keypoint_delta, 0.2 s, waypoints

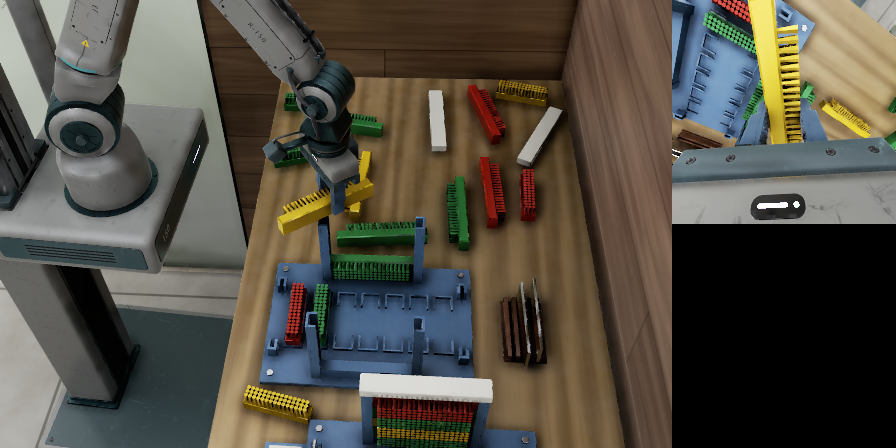R -47 929 871, -1 100 0, -50 -1 87, 33. Base. Camera 1928, -3 75 66, 100 4 0

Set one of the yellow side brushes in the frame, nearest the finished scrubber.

R521501448491500506514500495
